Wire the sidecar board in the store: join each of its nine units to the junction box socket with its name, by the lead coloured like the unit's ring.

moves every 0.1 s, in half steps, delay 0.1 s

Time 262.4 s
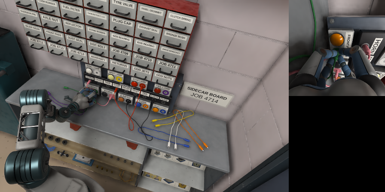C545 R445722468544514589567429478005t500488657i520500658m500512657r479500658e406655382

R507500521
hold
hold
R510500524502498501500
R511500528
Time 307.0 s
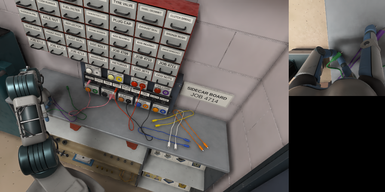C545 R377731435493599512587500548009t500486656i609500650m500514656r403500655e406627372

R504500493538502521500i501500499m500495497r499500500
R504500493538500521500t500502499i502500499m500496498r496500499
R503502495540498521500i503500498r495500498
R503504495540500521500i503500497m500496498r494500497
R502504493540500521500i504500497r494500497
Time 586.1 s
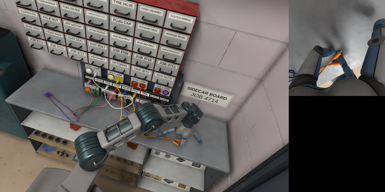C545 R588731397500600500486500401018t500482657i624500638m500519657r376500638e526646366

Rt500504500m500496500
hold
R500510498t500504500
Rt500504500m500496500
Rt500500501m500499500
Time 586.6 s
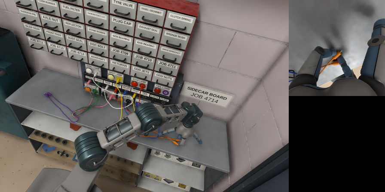C545 R588731398500600500486500401011t500485657i624500638m500516657r376500638e526646366

Rt500504498i499500501m500494497r501500501
Rt500508495i494500505m500487493r507500506
Rt500512494m500482490
Ri493500505r507500506
Ri493500505r507500505
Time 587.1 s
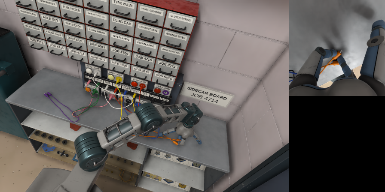C545 R588731397500600500486500401007t500487656i620500642m500514656r380500642e526646366

Rt500510495i493500505r507500505
Ri493500505r507500505
Ri493500505r507500505
R500500500500500500500i493500505r507500505
Ri493500504r507500504
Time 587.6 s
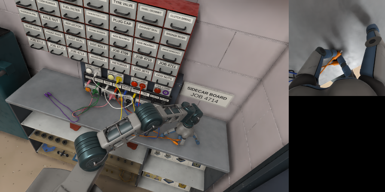C545 R588731397500600500486500401007t500488656i610500649m500514656r390500649e526646366

Ri492500504r505500503
Ri492500504
Ri494500503r503500502
Rt500507496i501500500m500487493r498500499
Rt500501499i514500492m500495498r489500493
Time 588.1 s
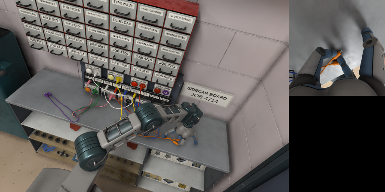C545 R588731397500600500486500401007t500488656i600500654m500514656r397500654e526646366

Rt500496501i517500490m500502501r480500485
Rt500495501i521500485m500504501
Rm500504501r489500491
Rt500497501m500504501r494500495
R498500500t500497501
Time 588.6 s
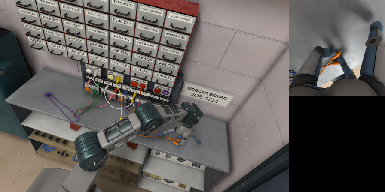C545 R588731397500600500486500401013t500483657i620500642m500516657r379500640e526646366

R494500499m500503501
R494504499i501500499
R496508499
R498510500
hold
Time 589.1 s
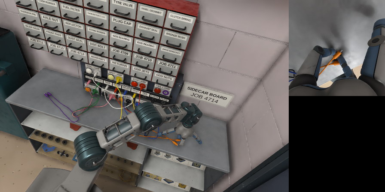C545 R588731397501600500486500401018t500481658i624500638m500518657r376500638e525645366

hold
Rt500504499i499500501m500495498r501500501
Rt500508496i495500504m500488494r504500504
Rt500512494i493500506m500482491r507500506
Rr507500506
Ri493500505r507500506
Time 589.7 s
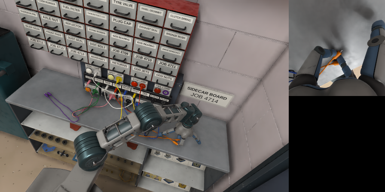C545 R587732398501600500486500401008t500486655i619500642m500513655r380500642e525645366

Ri493500505r507500505
Ri493500505r507500505
Ri493500505r507500505
Ri493500505r507500505
R500500498i493500504r507500504
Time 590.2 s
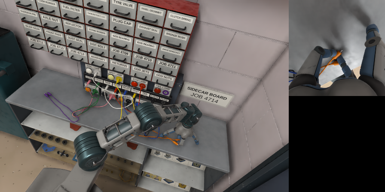C545 R587732398501600500486500401007t500486655i609500650m500512655r391500650e525645366

R498488499i493500504r503500502
R497476495500496500500i492500504
R494470485500486500500i493500504r502500501
R491472471498474500500r501500500
R484478461498458500500
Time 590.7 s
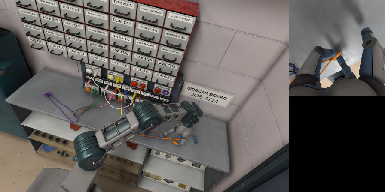C545 R587727395500600500493500400007t500486655i599500655m500512655r395500653e524642365

R481484455500446500500r502500501
R479492456500442500500i499500500r504500502
R479500464498446500500
R483506473498454500500
R487512481500466502500r503500501
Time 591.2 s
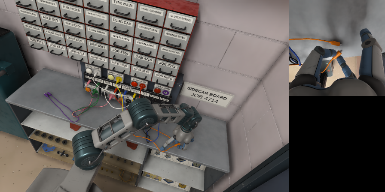C545 R581725384501600500540500408007t500486655i597500656m500512655r399500654e519634360

R492520483500482502500
R495526487498492500500r503500501
R496526491
R498520492500500500500
hold
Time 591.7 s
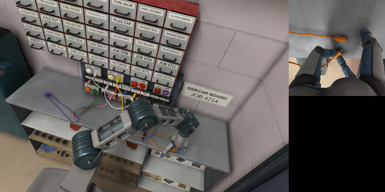C545 R580730381500600499552499414007t500486655i597500656m500512655r403500656e518634359

R500502500
hold
hold
R500500498508500484500
R497500497519500469500t500506497m500491495
R491498496523500461500t500504499m500494497
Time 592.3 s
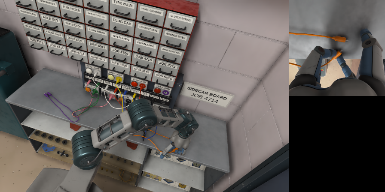C545 R580731381504600502551500414007t500486655i597500656m500512655r403500656e516633358

R491500496523500461500t500503499m500496498
R493500496521500462500t500502499m500497498r499500500
R493500498521500462500t500502499i502500499m500498499r498500499e454490479
R495504497523500461500t500501499i505500498m500498499r496500498
R493504498523500461500t500501500i506500497m500498500r494500497
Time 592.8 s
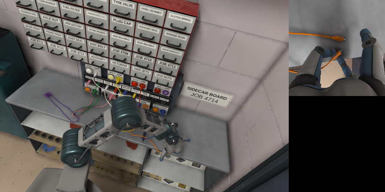C545 R579731380541588525551500414009t500485656i598500655m500513655r402500655e500625350

R495506497521500462500i507500497m500499500r493500497
R496508499521500462500t500501500i506500497r494500497
R497508497523500459500i505500497r495500497
R497510497523498461500i504500497r496500497
R498512499523498461500e521570460
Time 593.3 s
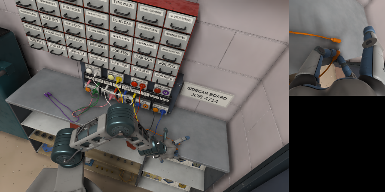C545 R578732380566564539551500414009t500485656i606500652m500514656r394500652e499629345

R500514498523500461500i503500498r497500498
R500514498523500461500
R500516498522500464500i502500499r498500499
R500512498513500476500
hold
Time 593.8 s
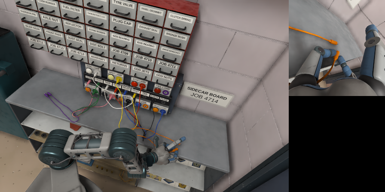C545 R578733380582528549551500414010t500484656i610500649m500514656r390500649e503653334

hold
hold
R500506502t500509496i501500499m500488494r499500499
Rt500519489i499500500m500473482r501500500
Rt500528480i496500503m500461467r504500503
Rt500528479i494500504m500461466r507500504
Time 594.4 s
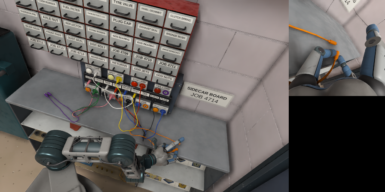C545 R578733379584524549551500414007t500486656i610500648m500512655r389500648e503657333

Rt500528480i494500504r507500504
Rt500527481i493500504r507500504
Rt500526484i494500503r506500503
hold
Ri485500506
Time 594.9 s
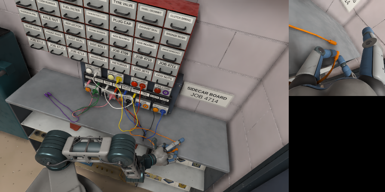C545 R578733379584524549551500414006t500486656i602500654m500512655r399500654e503657333

Ri480500508
Rt500526483i480500507
Ri480500506
Ri479500504m500462467
Ri479500503
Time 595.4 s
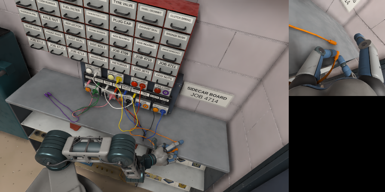C545 R578733379584524549551500414006t500486656i574500663m500512655r400500655e503657333

Ri479500502
Ri479500501
hold
hold
R500492498
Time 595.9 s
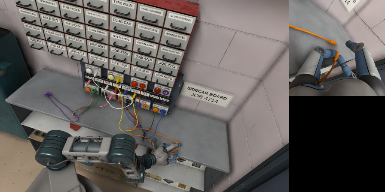C545 R578733379584524549551500414006t500486656i549500665m500512655r400500655e503657333

R497478495
R497458488499498502500
R495446481497498505500
R494424475496500507500
R494404477494498510500
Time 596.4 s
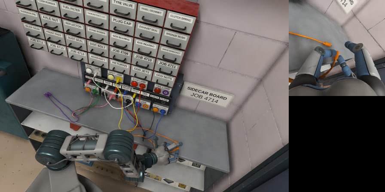C545 R577721375583528549551500414006t500486656i547500665m500512655r400500655e498643331

R497390497493498512500
R497390523493498514500e421388540
R482418562493498512500
R466452589492498510500
R465478591494500510500
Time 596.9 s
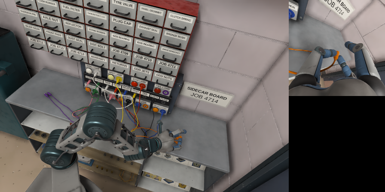C545 R572699385578539549553500415006t500486656i547500665m500512655r400500655e480618341

R470488578496500507500
R478494553
R485498532499500502500
R494498516
hold
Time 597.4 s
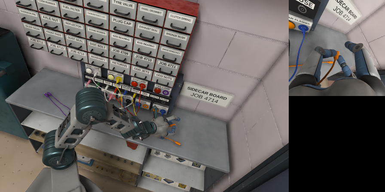C545 R567697398576543548553500415006t500486656i547500665m500512655r400500655e474615348

hold
hold
Ri490500498r504500501
Ri480500496r516500506
Ri481500496r520500507
Ri484500496r520500506
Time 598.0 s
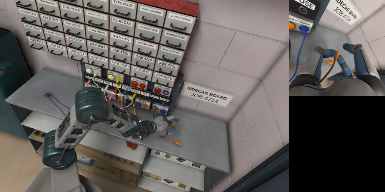C545 R567697398576543548553500415006t500486656i532500663m500512655r412500659e473615348

Ri489500496r521500505
Ri492500496r521500504
Rr521500502
Rr521500501
Rr521500500
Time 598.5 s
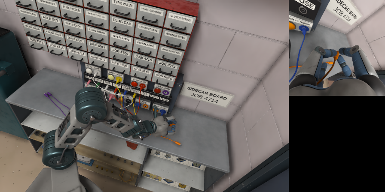C545 R567697398576543548553500415006t500486656i521500658m500512655r439500664e474615348

hold
hold
R487500497498498499500
R469498493497494495500
R448496488495488489500
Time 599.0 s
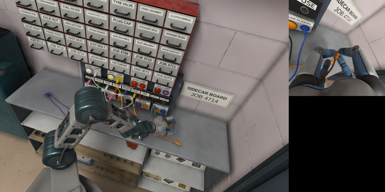C545 R565697397576543548554499416006t500486656i520500658m500512655r456500664e473615348

R426496485494482485500
R405498482493476481500
R389504484490472476500e463512449
R387524501488466470500e485538446
R391548519485460465500e521568450
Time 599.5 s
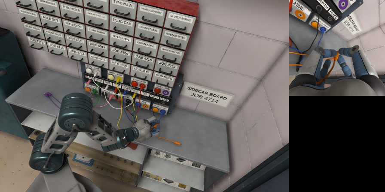C545 R542697394572534561568482429006t500486656i520500658m500512655r456500664e464614339

R414562534485458465500e562588468
R433564545485460465500e591602492
R465556566487462464500e580602513
R497546587487460464500
R513538594488460466500
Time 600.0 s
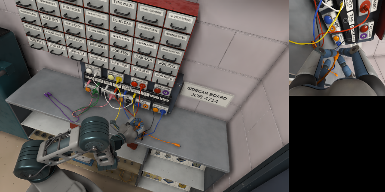C545 R524711407556522580577450460006t500486656i520500658m500512655r457500664e478636334

R524532589488466470500
R523526577490472478500
R518520566492480483500
R515516554495488489500
R514516548497492495500
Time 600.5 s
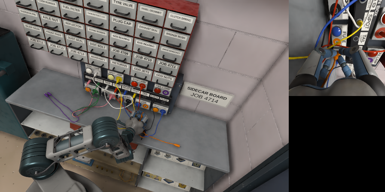C545 R528718428539519590571431484006t500486656i520500658m500512655r457500664e486648345

R513514546
R513512544500498498500
R509512537
R507510527
R506504515
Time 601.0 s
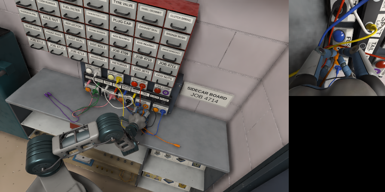C545 R531722439536519591569429487006t500486656i520500658m500512655r457500664e489653355

R501502506
hold
hold
Rr506500498
Rr520500496
Rr520500495
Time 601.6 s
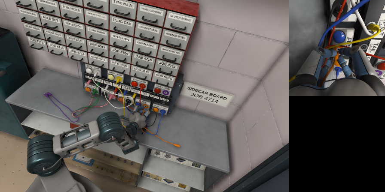C545 R532722440536519591569429487006t500486656i520500658m500512655r459500664e489653355

Rr517500495
Rr509500496
hold
hold
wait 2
R502500508504500499500
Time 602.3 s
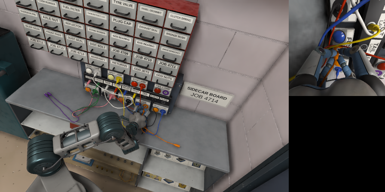C545 R532722440536519591569429487006t500486656i520500658m500512655r479500658e489653355

R503500514506500501500
R504500516
R505498513504502499500
R503500514
R503500514
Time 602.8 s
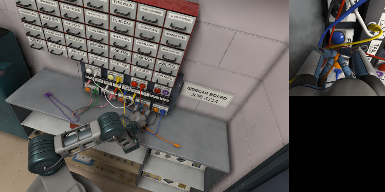C545 R532722443537516591569430484006t500486656i520500658m500512655r479500658e489656357

R503498512
hold
hold
Ri492500500r508500500
Ri483500492r517500492
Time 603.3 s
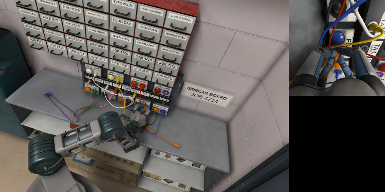C545 R533722444537516591569430484006t500486656i520500658m500512655r479500658e489656358

Ri482500491r517500491
Ri483500490r518500490
Ri483500490m500475483
Rr517500490
hold
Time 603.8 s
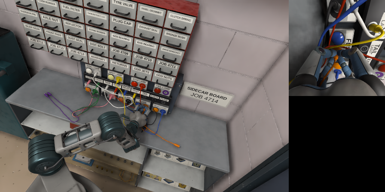C545 R532722444537516591569430484006t500486656i513500656m500512655r485500657e489656358

hold
hold
R503500514
R505500519
R505502521
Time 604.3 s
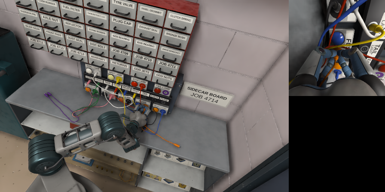C545 R533722444537516591569430484006t500487655i513500656m500513655r485500657e489656358

R505502519
R505502519
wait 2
R503500514
R502500508
R500500502
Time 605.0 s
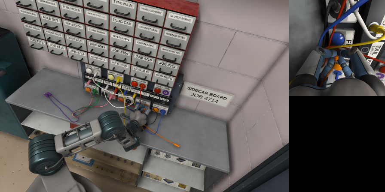C545 R533722445537516591569430484006t500487655i513500656m500513655r485500656e489656359

R500500498
R499500496
hold
hold
Rt500494498i508500500m500508499r492500499
Rt500489497
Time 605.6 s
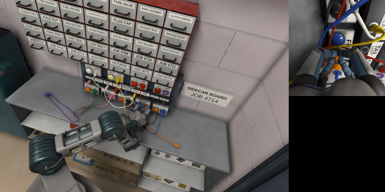C545 R533722445537516592569429484008t500487655i513500656m500514655r484500656e489656359

Rt500489497m500508499r492500499
Rt500485500i508500499m500508499r493500500
Rt500493504i505500501m500509502r498500501
Rt500498505i503500502m500506503r501500502
Ri500500502m500503503
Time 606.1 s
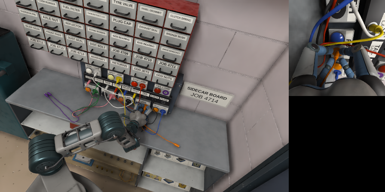C545 R533722444537516592569430484034t500472654i523500655m500525654r475500656e489656358

Rr502500501
Rt500500501
hold
Rm500500501
hold
R500500498
R496496484
R489492466
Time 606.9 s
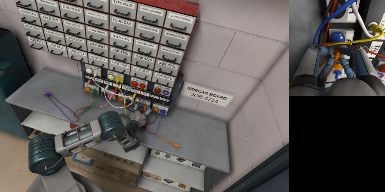C545 R532722444537516591569430484034t500474657i522500657m500527658r477500657e489656358

R483488438
R477484415
R473478400e482480418
R474476393500500502500e480474412
R483474399499506513500e481454424
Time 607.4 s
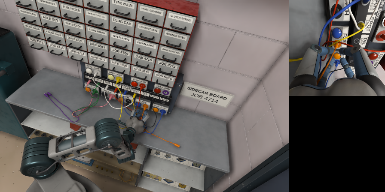C545 R528718426537516591569430484034t500474657i522500657m500527658r478500657e487652344

R501472413497514530500e487432446
R521470441495522547500e498404484
R539470466494528559500e498384517
R548474478492530568500
R550472475492532568500
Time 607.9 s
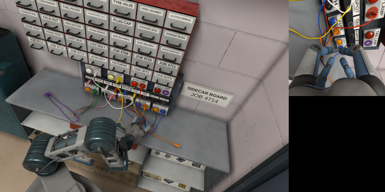C545 R530711407543532584585453474034t500474657i522500657m500527658r478500657e484632334

R549470473492534568500
R552472475492534568500
R553474474492536566500
R554476476491538564500
R553484481490544560500
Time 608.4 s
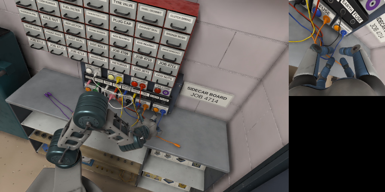C545 R543705400537564568586505449034t500474657i522500657m500527658r478500657e475612342

R554496485489550554500
R553508489485556547500
R551516491483560539500
R552520495480562536500
R552524495480564534500
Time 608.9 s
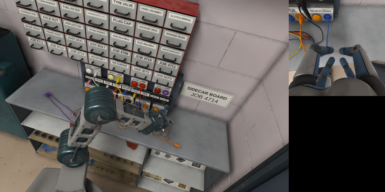C545 R557705395527586543543529415034t500474657i522500657m500527658r478500657e482612347

R555526497479564532500
R553526497479564532500
R550524496481560531500
R548522494482554527500
R538518495485542522500
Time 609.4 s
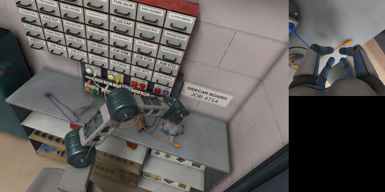C545 R571712393514598512480515403034t500474657i522500657m500527658r478500657e501621358

R528514497490530517500
R520510497492522510500
R514506499496516507500
R506504501
R504502499500502500500
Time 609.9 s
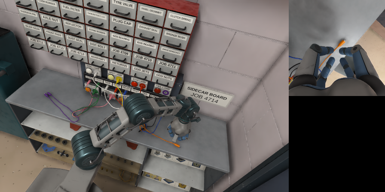C545 R578716392500600500452500412034t500474657i522500657m500527658r478500657e515631362

R500500500500500500500
hold
hold
R505510497t500505500i537500507m500494500r463500507
R511522493500498500500i602500481r398500481
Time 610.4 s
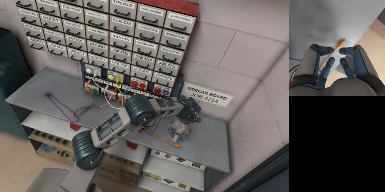C545 R578716392500600500452500412034t500474657i523500657m500527658r477500657e516631362

R516530490t500505500m500494500
R516532490500498500500t500503499i568500474m500495498r432500474
R514532490500496500500t500509496i520500487m500487494r480500487e515522501
R513532493t500501500i508500493m500499500r492500493
R507528496
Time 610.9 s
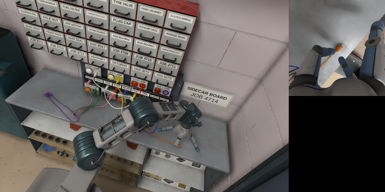C545 R582724389500600500454500411018t500481656i621500641m500518656r379500641e520635362

R505522497500498498500m500506503
R500520498
R500520500
R500520500
R500516500500498500500
